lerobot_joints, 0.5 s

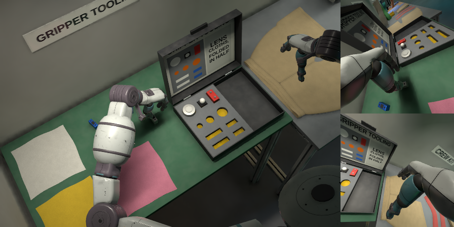R joints 144 52 -71 111 -100 97 -124, 705 -201 328, 0 0 -100, 100 0 0, 119, tips 21 -14 152, 30 130 154, 6 130 155. L joints 112 60 -59 90 104 -78 -35, 784 332 101, 0 0 -100, -44 90 0, 38, tips 21 -29 153, 30 -87 154, 6 -87 154. Torso joints 282. Base. Camera -17 433 1490, 48 -10 -87, -27 -96 -4
{"right_j1.pos": 143.8, "right_j2.pos": 52.1, "right_j3.pos": -71.5, "right_j4.pos": 111.0, "right_j5.pos": -99.9, "right_j6.pos": 97.0, "right_j7.pos": -123.7, "right_grip.pos": 100, "right_thumb_x.pos": 21.3, "right_thumb_y.pos": -13.5, "right_thumb_z.pos": 151.9, "right_index_x.pos": 30.0, "right_index_y.pos": 129.6, "right_index_z.pos": 153.6, "right_middle_x.pos": 5.7, "right_middle_y.pos": 130.2, "right_middle_z.pos": 154.5, "left_j1.pos": 111.7, "left_j2.pos": 59.6, "left_j3.pos": -59.4, "left_j4.pos": 90.4, "left_j5.pos": 103.9, "left_j6.pos": -77.8, "left_j7.pos": -35.1, "left_grip.pos": 32, "left_thumb_x.pos": 20.8, "left_thumb_y.pos": -29.0, "left_thumb_z.pos": 153.4, "left_index_x.pos": 29.5, "left_index_y.pos": -87.0, "left_index_z.pos": 154.4, "left_middle_x.pos": 6.1, "left_middle_y.pos": -86.9, "left_middle_z.pos": 154.3, "t1.pos": 282.3, "forward.pos": 0.0, "left.pos": 0.0, "turn_left.pos": 0.0}

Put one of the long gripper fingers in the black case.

{"right_j1.pos": 143.7, "right_j2.pos": 52.2, "right_j3.pos": -71.5, "right_j4.pos": 111.1, "right_j5.pos": -99.9, "right_j6.pos": 96.9, "right_j7.pos": -123.6, "right_grip.pos": 100, "right_thumb_x.pos": 21.2, "right_thumb_y.pos": -13.5, "right_thumb_z.pos": 151.9, "right_index_x.pos": 30.0, "right_index_y.pos": 129.5, "right_index_z.pos": 153.6, "right_middle_x.pos": 5.7, "right_middle_y.pos": 130.2, "right_middle_z.pos": 154.5, "left_j1.pos": 110.9, "left_j2.pos": 56.1, "left_j3.pos": -60.4, "left_j4.pos": 81.8, "left_j5.pos": 106.7, "left_j6.pos": -81.2, "left_j7.pos": -48.5, "left_grip.pos": 32, "left_thumb_x.pos": 21.0, "left_thumb_y.pos": -28.9, "left_thumb_z.pos": 153.4, "left_index_x.pos": 29.5, "left_index_y.pos": -87.2, "left_index_z.pos": 154.4, "left_middle_x.pos": 6.2, "left_middle_y.pos": -86.8, "left_middle_z.pos": 154.2, "t1.pos": 283.7, "forward.pos": 0.0, "left.pos": 0.0, "turn_left.pos": 0.0}
